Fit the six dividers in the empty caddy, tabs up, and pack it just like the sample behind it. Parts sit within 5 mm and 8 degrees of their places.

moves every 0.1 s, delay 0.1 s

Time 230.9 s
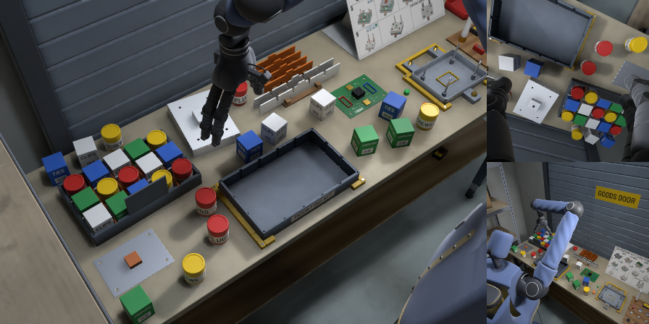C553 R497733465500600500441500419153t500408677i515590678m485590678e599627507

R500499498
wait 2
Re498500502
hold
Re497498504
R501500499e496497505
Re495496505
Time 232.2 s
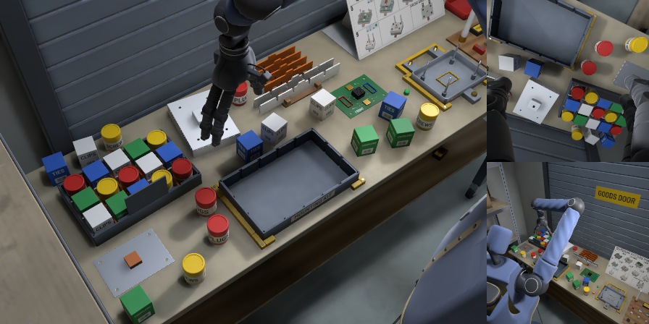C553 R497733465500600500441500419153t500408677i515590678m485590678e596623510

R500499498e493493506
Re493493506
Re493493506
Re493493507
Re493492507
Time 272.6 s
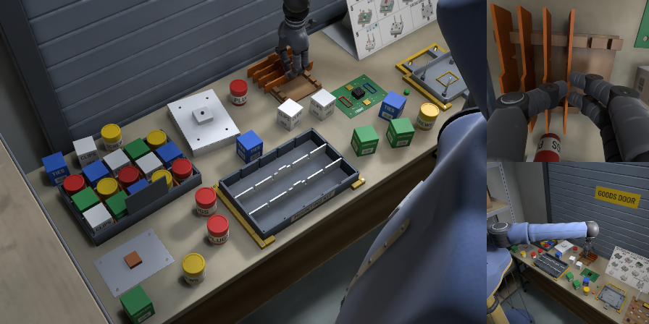C553 R539801572500600500559500419000t500490676i515510677m485510678e620655528

hold
hold
R500494499
R500490498
R500483498
R500475498e503492500
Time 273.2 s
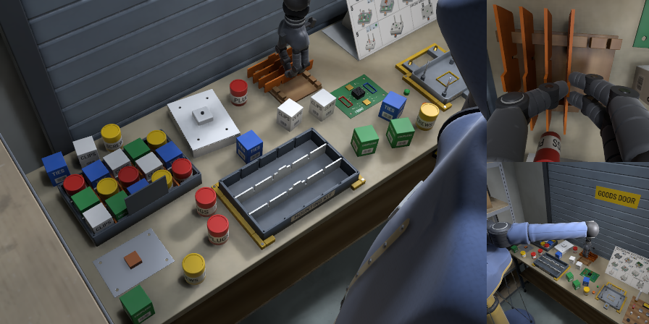C553 R539800572500600500559500419000t500490675i515510677m485510678e621654528

R500467497500501500500e506490499
R499463492500502500500e509490500
R498465486500505500500e509489499
R496470478499508499500e506492500
R494479470499511499500
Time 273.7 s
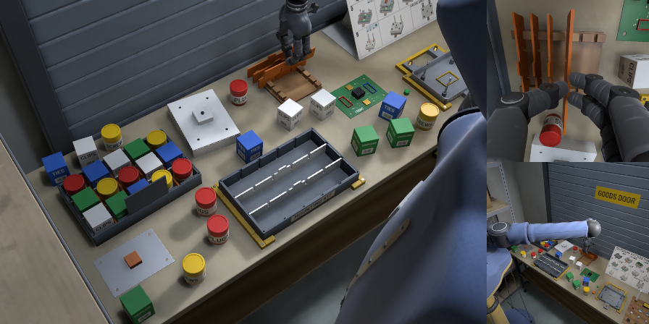C553 R539785571500600500557500418000t500490675i515510677m485510678e628648527

R493487463499514499500
R492493458498517499500
R490497454498518499500
R490499452498518499500
R491499452498518500500
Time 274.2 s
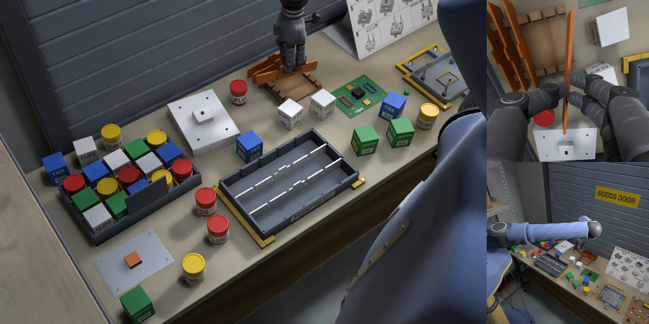C553 R534778550501600499531499405000t500490675i515510677m485510678e631648526

R491498453498518500500e497500501
R491498453498518500500e494500501
R490498452498518500500e493502501
R491499452498518500500e493504501
R491499453498518500500e492502502
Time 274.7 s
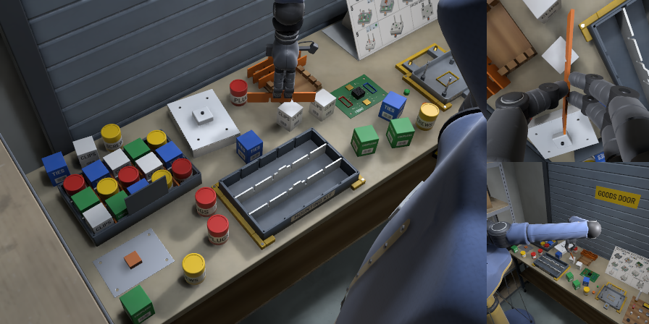C553 R529778525500600497497497400000t500490675i515510677m485510678e629649527

R491499453498518500500e489501502
R491498453498518500500
R491498453498519501500
R491499453498519501500
R491499453498518500500
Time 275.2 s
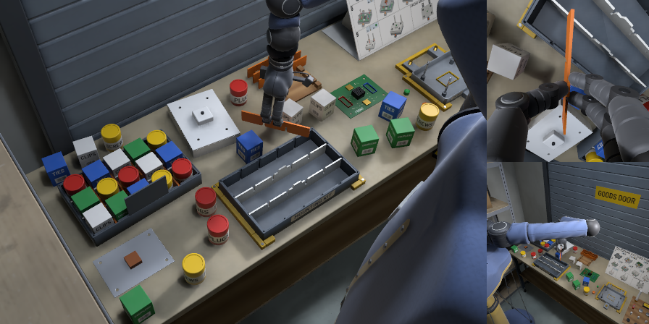C553 R524778500498600495463495407000t500490675i515510677m485510678e623650528

R491499453498518500500e482502503
R491501453498518501500e481502502
R491503454498518501500
R492505455499517501500
R493510459499515501500
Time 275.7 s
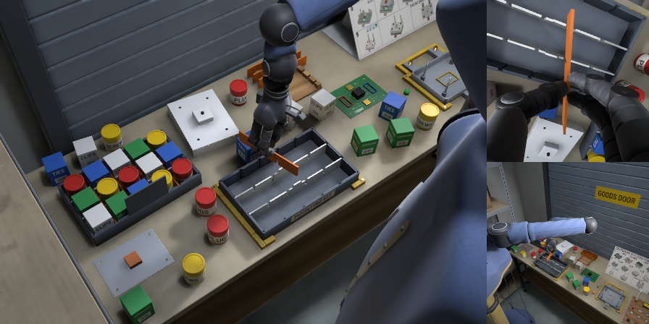C553 R518779475494600494434492425000t500490675i515510677m485510678e610652529

R494513465499513501500
R495514474499510500500
R497513480499506500500e486509499
R498509488499503501500e494506498
R500506493e500503499
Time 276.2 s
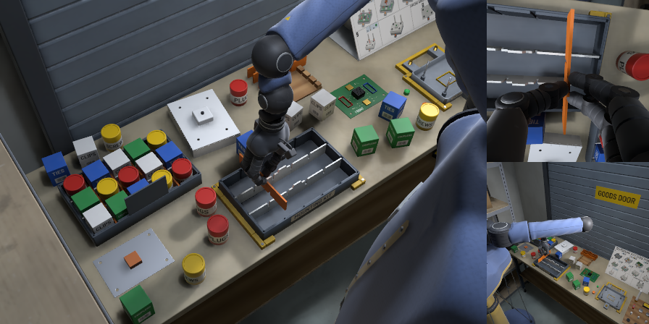C553 R515786459492600495420491441000t500490675i515510677m485510678e596658529

Re504501500
R500499499500500500500
hold
hold
R501503499501500501500t500526485m500477488
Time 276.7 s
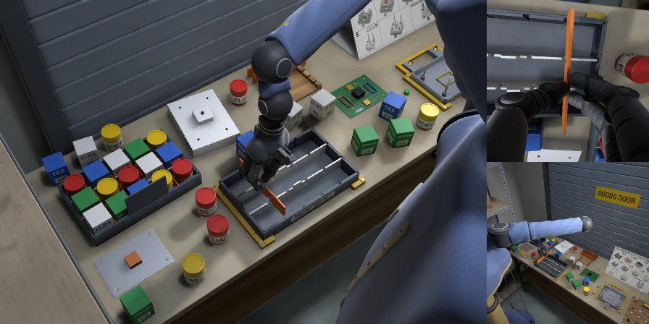C553 R515788457492599494419490442000t500490675i515510677m485510678e595659529

R501508500501501502500
R501511500
R500511500
R499513499
R500516499
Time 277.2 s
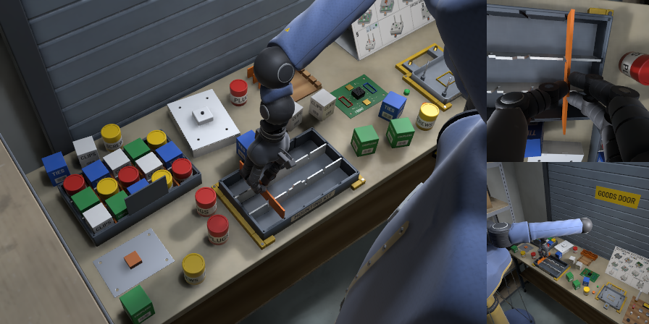C553 R515792458490599495419489442000t500490676i515510677m485510677e596662528

R500517498
R500517499
R501513499
R501508499
R500503498
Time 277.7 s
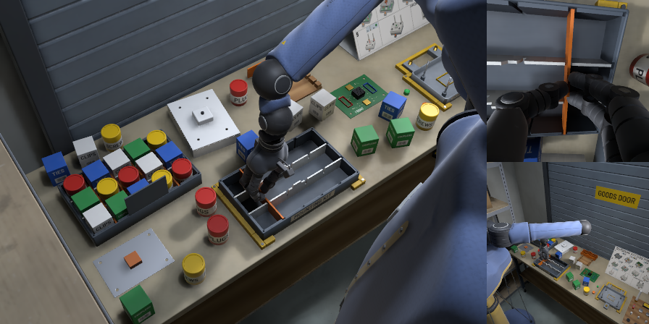C553 R515802458490599495419489442000t500490676i515510677m485510677e594667528

hold
R500501499
hold
Rt500520490i500483492m500482492
R500500499t500507497i500494498m500494498
R500499499t500499500i500501500m500501500
Rt500498500i500502500m500502500
Rt500498500i500502500m500502500
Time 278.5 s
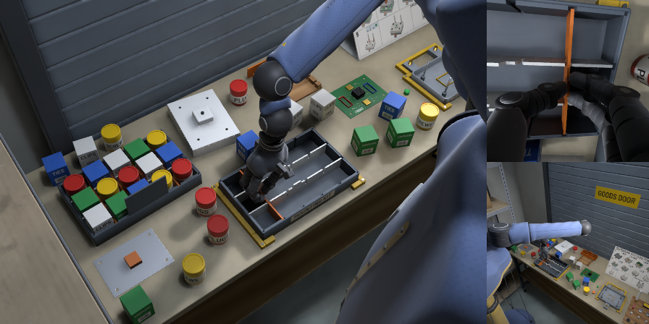C553 R515802458490599495419489442000t500489676i515511678m485511678e595668528

hold
hold
R501495498
R501491498500499500500
R501483499500497500500e505489501
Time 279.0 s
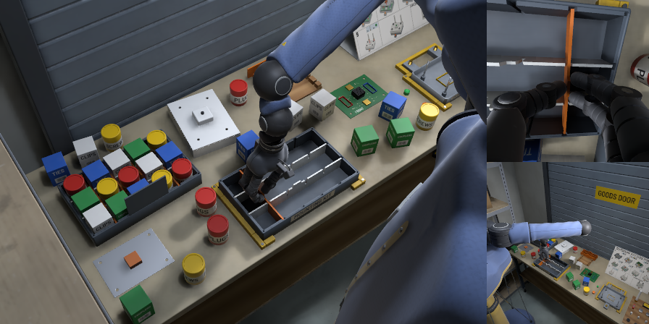C553 R515802458490599495419489442004t500487676i515513678m485513678e595667528

R501476501501494500500t500499500i500501500m500501500
R501470507501491499500
R503470514501489499500t500498500m500502500
R504473524501486499500i500501500
R506479533500483499500e529482501
